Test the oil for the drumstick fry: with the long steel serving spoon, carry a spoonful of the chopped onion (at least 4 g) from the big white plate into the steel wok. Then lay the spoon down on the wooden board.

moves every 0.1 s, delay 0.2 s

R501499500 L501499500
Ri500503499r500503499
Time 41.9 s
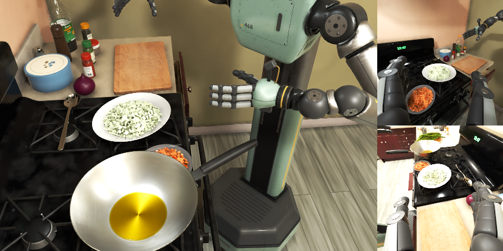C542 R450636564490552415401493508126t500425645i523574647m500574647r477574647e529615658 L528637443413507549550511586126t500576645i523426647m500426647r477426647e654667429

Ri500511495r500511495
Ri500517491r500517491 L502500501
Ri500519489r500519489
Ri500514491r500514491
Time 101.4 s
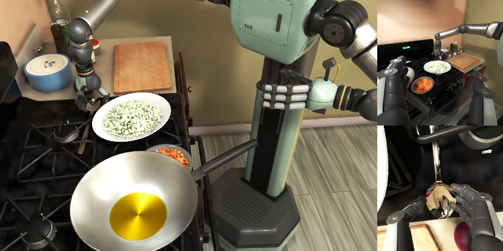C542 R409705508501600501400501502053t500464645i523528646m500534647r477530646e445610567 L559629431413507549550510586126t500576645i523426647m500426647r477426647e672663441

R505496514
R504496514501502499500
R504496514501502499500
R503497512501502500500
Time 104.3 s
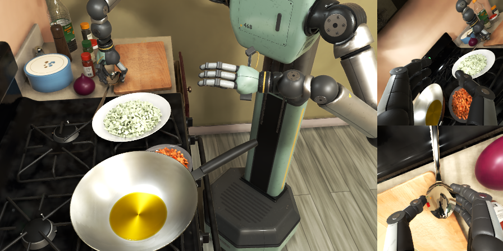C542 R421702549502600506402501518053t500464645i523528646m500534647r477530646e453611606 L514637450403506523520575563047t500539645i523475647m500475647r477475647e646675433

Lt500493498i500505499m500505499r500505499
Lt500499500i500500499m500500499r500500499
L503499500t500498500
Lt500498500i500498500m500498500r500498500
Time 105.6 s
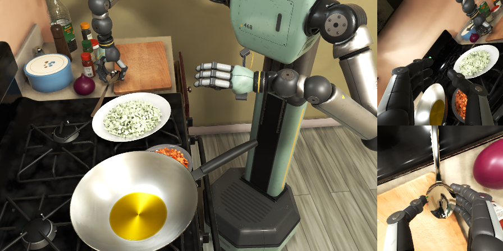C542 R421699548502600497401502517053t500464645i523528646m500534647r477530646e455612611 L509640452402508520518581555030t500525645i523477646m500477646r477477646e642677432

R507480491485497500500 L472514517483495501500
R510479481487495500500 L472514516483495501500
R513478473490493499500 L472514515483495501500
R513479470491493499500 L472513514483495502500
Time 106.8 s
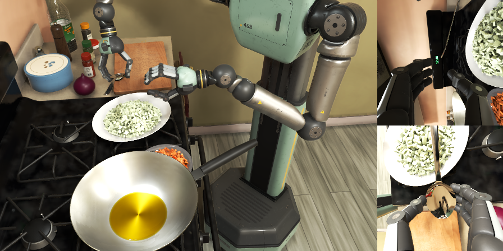C542 R434680519514591460401511490053t500464645i523528646m500534646r477530646e458612616 L470658472401508492509599487030t500525645i523477646m500477646r477477646e606699467

R508499487498497499500 L475513504493498501500
R504498495 L481511501496499500500
L488505500
R502498500500500500500 L496502500
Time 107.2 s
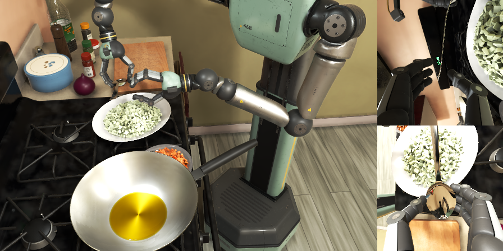C542 R437680511519589459402513484053t500464645i523528646m500534646r477530646e454609609 L457664475401505486509596473030t500525645i523477646m500477646r477477646e597699472

L501499499
hold
hold
hold
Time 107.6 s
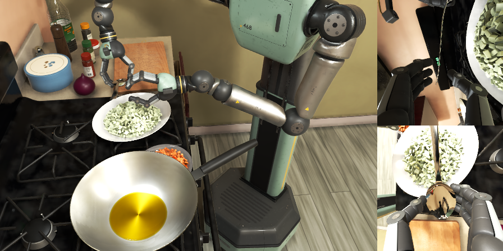C542 R437680511519589459402513484053t500464645i523528646m500534646r477530646e454609609 L455666475401505486509596472030t500525645i523477646m500477646r477477646e594699473

hold
R502499500
hold
R502499500
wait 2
L496499499t500497500i500503500m500503500r500503500
L491499499t500495500i500504500m500504500r500504500
L488499499
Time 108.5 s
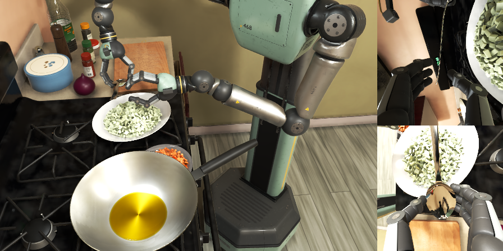C542 R437680511519589459402513484053t500464645i523528646m500534646r477530646e454609609 L455666475401505486509596472030t500525645i523477646m500477646r477477646e594699473

L487499499t500495500i500504500m500504500r500504500
L487499498t500495500i500504500m500504500r500504500
L488499498i500504500m500504500r500504500
L489499499t500494498i500503499m500503499r500503499
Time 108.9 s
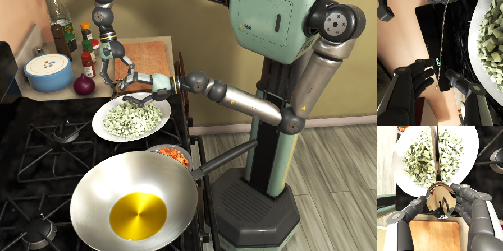C542 R437680511519589459402513484053t500464645i523528646m500534646r477530646e454609609 L449666474401505486509596472022t500520645i523481646m500481646r477481646e590697473

L490499499t500499500i500500501m500500501r500500501
L494499499t500497499i500501500m500501500r500501500
Lt500492497i500504499m500504499r500504499
Lt500501500i500501500m500501500r500501500
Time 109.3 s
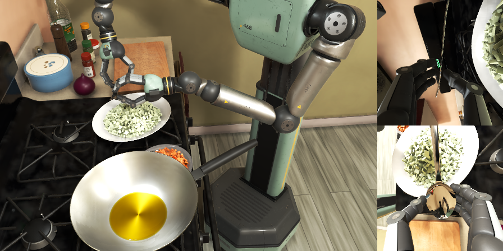C542 R437680511519589459402513484053t500464645i523528646m500534646r477530646e454609609 L443666474401505486509596472013t500515644i523484646m500484646r477484646e585695473

Lt500501501i500501500m500501500r500501500
Lt500500502i500503501m500503501r500503501
hold
Lt500497500i500504500m500504500r500504500
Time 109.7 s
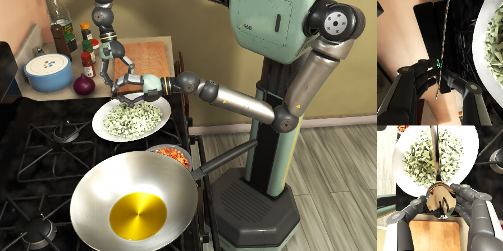C542 R437680511519589459402513484053t500464645i523528646m500534646r477530646e454609609 L443666474401505486509596472010t500513643i523486646m500486646r477486646e584695473

Lt500496500i500505500m500505500r500505500
Lt500496500i500505500m500505500r500505500
Lt500496500i500505500m500505500r500505500
Lt500500501i500502500m500502500r500502500
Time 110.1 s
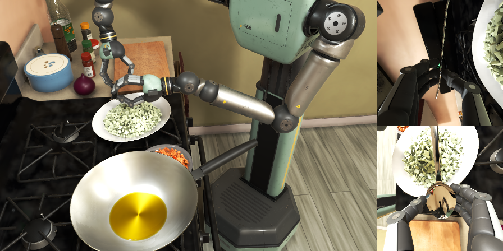C542 R437680511519589459402513484053t500464645i523528646m500534646r477530646e454609609 L443666474401505486509596472004t500512645i523490647m500490647r477490647e584695473

Lt500490495i500505497m500505497r500505497
Lt500479487i500511494m500510494r500511494
Lt500471481i500515492m500515492r500515492
Lm500514493
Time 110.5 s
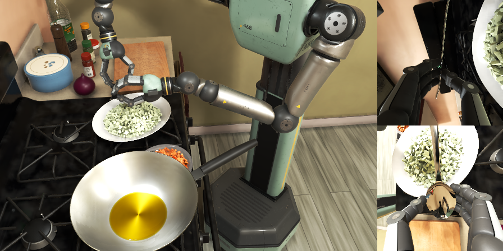C542 R437680511519589459402513484053t500464645i523528646m500534646r477530646e454609609 L443666474401505486509596472000t500510645i523493646m500493646r477493646e584695473

Lt500473483
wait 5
Rt500514497i500494499m500491498r500492498
Rt500501500i500499500m500499500r500499500
Rt500499500i500501500m500501500r500501500
hold
R502499500t500501500i500501500m500501500r500501500
Rt500500499i500501500m500501500r500501500
Rt500496500i500506500m500505500r500505500
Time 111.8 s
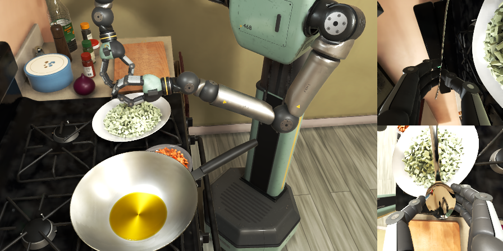C542 R437680511519589459402513483057t500461645i523530646m500536647r477532646e454609609 L443666474401505486509596472000t500508644i523494646m500494646r477493646e584695473

Rt500491500i500514500m500509500r500512500
Rt500490500i500515500m500510500r500513500
Rt500494500i500510500m500505500r500508500
Rt500499500i500504500m500501500
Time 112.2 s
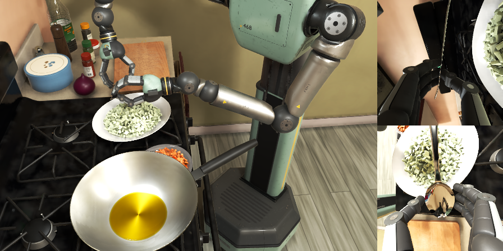C542 R437680511519589459402513484067t500457645i523538647m500542647r477539647e454609609 L443666474401505486509596472000t500508644i523494646m500494646r477493646e584695473

hold
Lr500516493
hold
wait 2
R501495502 Lt500474484i500513494r500517492
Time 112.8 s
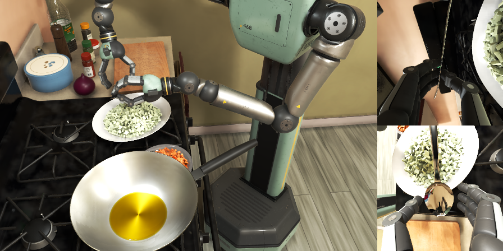C542 R437680511519589459402513484073t500454645i523544647m500545647r477544647e454609609 L443666474401505486509595472000t500508644i523494645m500494646r477492646e584695473

R499488505
R498481508
R498478510
R494478508501500501500t500504500i500497500m500497500r500497500
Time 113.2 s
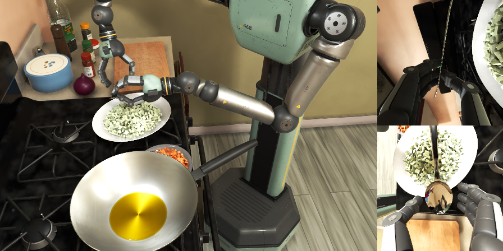C542 R436678512519589459402513484073t500454645i523544647m500545647r477544647e455608610 L443666474401505486509595472000t500508644i523494645m500494646r477492646e584695473

R487482505503500502500t500507500i500493500m500493500r500493500
R477488499504500504500t500510500i500490500m500490500r500490500
R466496492506501507500t500512500i500488500m500489500r500488500
R459502488508501509500t500512500i500488500m500488500r500488500
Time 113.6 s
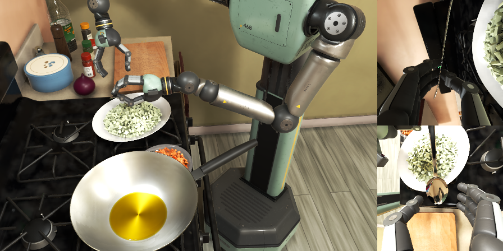C542 R433670516517590460402512484069t500456645i523542647m500542647r477542647e455607610 L443666474401505486509595472000t500508644i523494646m500494646r477492646e584695473

R457504487509501509500t500512500i500488500m500488500r500488500
R458503486509501510500t500512500i500488500m500488500r500488500
R459504485509501510500t500512500i500490500m500489500r500490500e491486453
R462506480509501510500t500507498i500496499m500496499r500496499e493487448
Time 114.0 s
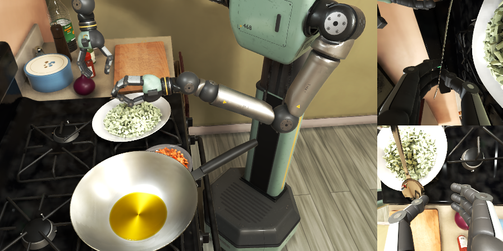C542 R415670511507595470401503486043t500468645i523528647m500529647r477528647e450601596 L443666473401505486509595472000t500508644i523494646m500494646r477492646e584695473

R468509472509501510500t500501500i500499500m500499500r500499500e496491444 Lm500513494r500518491
R477513465508501510500t500502500i500498500m500497500r500498500
R484514459508501509500t500504499i500497499m500497499r500498499
R490515456507501509500t500514495i500492498m500492498r500493498
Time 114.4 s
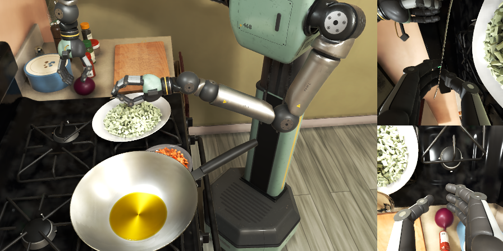C542 R398673502494598482401491486025t500478644i523520646m500521646r477520646e447596574 L443666474401505486509595472000t500508644i523494646m500494646r477492646e585695473

R493515455507501508500t500501500i500499500m500499500r500499500
R494516458506501508500t500504499i500498500m500498500r500498500
R495516460506501507500t500495502i500502501m500502501r500502501
R496517469505501506500t500497502
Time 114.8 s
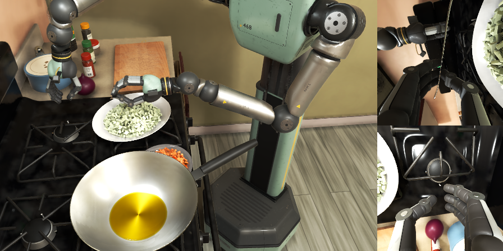C542 R392680484482598493403481486013t500485642i523516645m500516645r477516645e450598547 L443666473401505486509595472000t500508644i523494646m500494646r477492646e585695473

R499518479503500504500
R501519491501500503500t500498501
R502519499
R502514502
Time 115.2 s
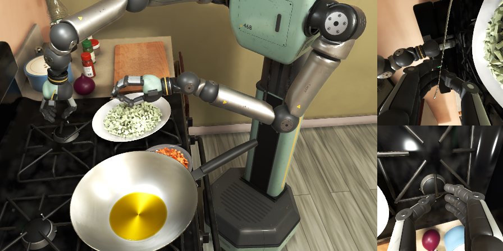C542 R390688470475597501404475486018t500481644i523517646m500517646r477518646e459608523 L443666473401505486509596472000t500508644i523494646m500494646r477492646e584695473

R502505502
hold
hold
hold
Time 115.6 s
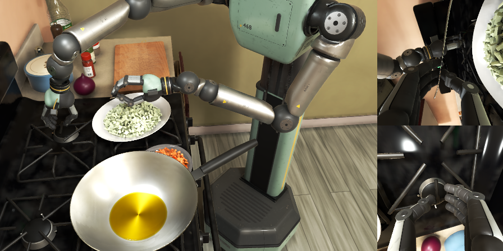C542 R389694469473596501405474486019t500481645i523517646m500517646r477518646e460612522 L443666474401505486509595472000t500508644i523494646m500494646r477492646e584695473

hold
hold
R504499503
R505498503
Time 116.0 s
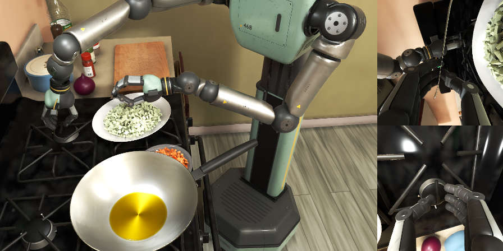C542 R390694469473596501405474486019t500480645i523517646m500517646r477518646e460612522 L443666473401505486509595472000t500508644i523494646m500494646r477492646e584695473

hold
hold
hold
R504504501
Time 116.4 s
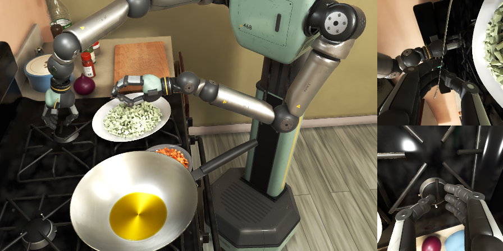C542 R390694470473596500405474486019t500480645i523517646m500517646r477518646e459611523 L443666474401505486509595472000t500508644i523494646m500494646r477492646e584695473

R505509500
R504511500
R502509500e505509491 Li500512495r500519490
R500508500e508510489
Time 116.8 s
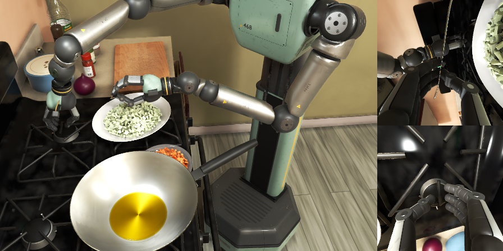C542 R390697469473596501405474486019t500480645i523517646m500517646r477518646e459612523 L443666474401505486509595472000t500508644i523494646m500494646r477492646e584695473

R500506501
R502504501
hold
hold
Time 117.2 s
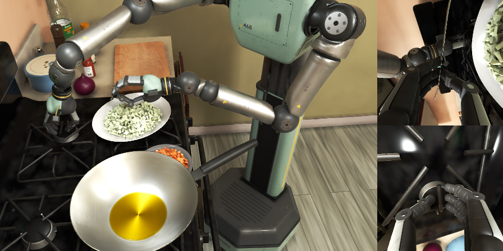C542 R389701469474596501405474486019t500480645i523517646m500517646r477518646e461615521 L443666473401505486509595472000t500508644i523494646m500494646r477493646e585695473

Rt500501500i500499500m500499500r500499500
Rt500505500i500496500m500496500r500496500
hold
Ri500496500m500495500r500496500
Rt500505500i500496500m500495500r500496500
Rt500505500i500496500m500495500r500496500
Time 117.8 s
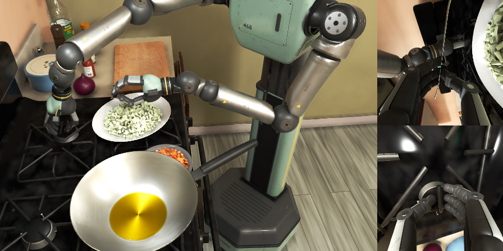C542 R389701469473596501405474486014t500483645i523515646m500515646r477515646e461615520 L443666474401505486509595472000t500508644i523494646m500494646r477493646e584695473

Ri500496500m500495500r500496500
Rt500505500i500496500m500495500r500496500
Rt500505500i500496500m500495500r500496500
Rt500499500i500495500m500495500r500496500
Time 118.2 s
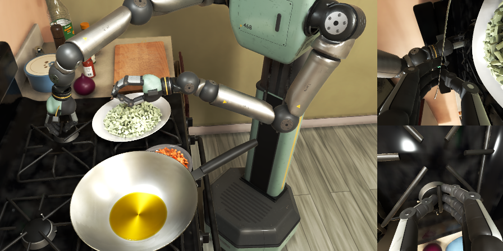C542 R389701469473596501405474486004t500488645i523511646m500510647r477511646e461615520 L443666474401505486509595472000t500508644i523494646m500494646r477493646e584695473

Rt500499500i500500499m500500499r500496500
Rt500506497i500497498m500496498r500498499
Rt500519491i500492496m500491496r500493496
Rt500528484i500487495m500486494r500488494
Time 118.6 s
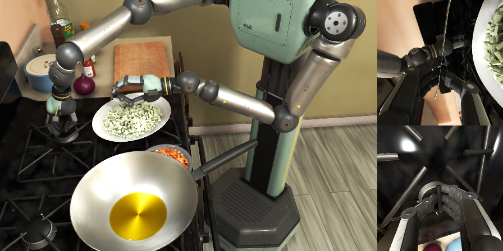C542 R389701469473596500405474486002t500488645i523508647m500507647r477507647e461615520 L443666474401505486509595472000t500508644i523494646m500494646r477493646e584695473

Rt500529482i500485493m500484492r500486493 Li500513494m500513495
hold
Rt500523486i500486494m500485493
Rt500522486
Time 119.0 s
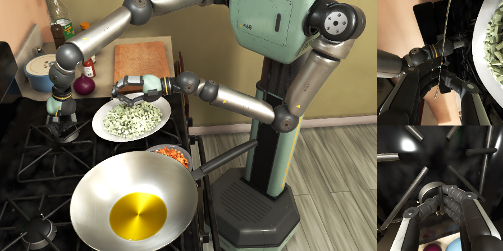C542 R389701469473596501405474486000t500496642i523505645m500504646r477504645e461616520 L443666474401505486509595472000t500508644i523494646m500494646r477493646e584695473

Ri500486493
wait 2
Rm500483491
hold
R504497502r500488494
R504496502501500500500t500521487
R504494502502500500500i500486493
R504493501502500500500
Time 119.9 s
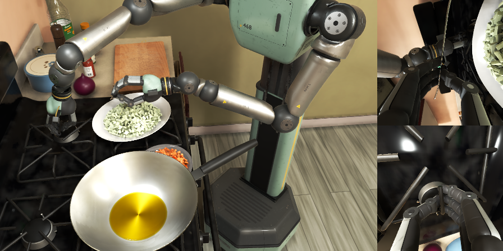C542 R389701469473596501405474486000t500496642i523505645m500507647r477504644e461615520 L443666474401505486509595472000t500508644i523494646m500494646r477493646e585695473

R504492500503500500500
R504492501503500500500
R505492500
R504493502501500500500
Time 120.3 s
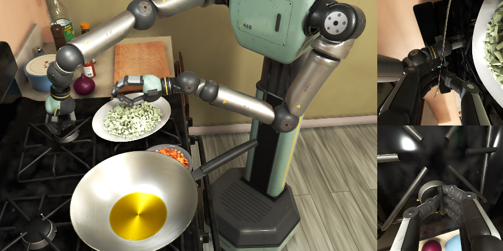C542 R389700469474596504404475485000t500496642i523505645m500507647r477504644e466619514 L443666474401505486509595472000t500508644i523494646m500494646r477493646e585695473

hold
R504497503
hold
hold
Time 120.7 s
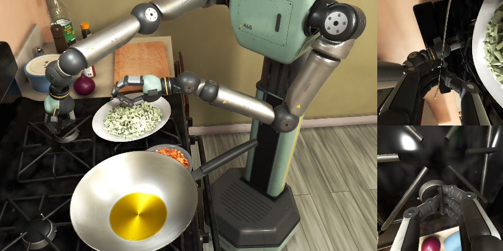C542 R389698468474596506404475484000t500496642i523505645m500507647r477504644e468619512 L443666474401505486509595472000t500508644i523494646m500494646r477493646e584695473

hold
Ri500485493
hold
R505498502
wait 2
Rt500521488i500485492
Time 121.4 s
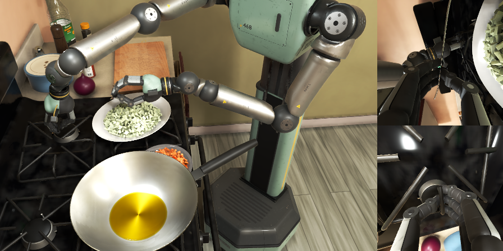C542 R389698468474596506404475484000t500496642i523505645m500507647r477504644e468619512 L443666474401505486509595472000t500508644i523494646m500494646r477493646e584695473

hold
R504498505
R504499511499501500500
R504501519499502500500t500521487
R504500522499502500500
R504498522498501500500
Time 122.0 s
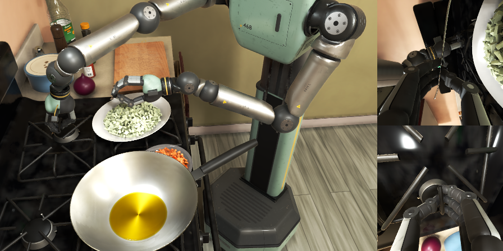C542 R389698469474596506404475485000t500496642i523504645m500507647r477503644e466619513 L443666473401505486509595472000t500508644i523494646m500494646r477493646e585695473

R504499521498501500500
R505499519499501500500
R506499518499501500500
R505499518499501500500
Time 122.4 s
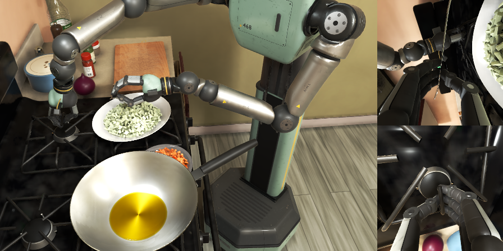C542 R389699478474596504404474488000t500496642i523504645m500507647r477504644e454613531 L442666474401506486509595472000t500508644i523494646m500494646r477493646e584695473

R504499519499501499500
R504499519499501499500
R504500520499501500500
R505502519498501500500
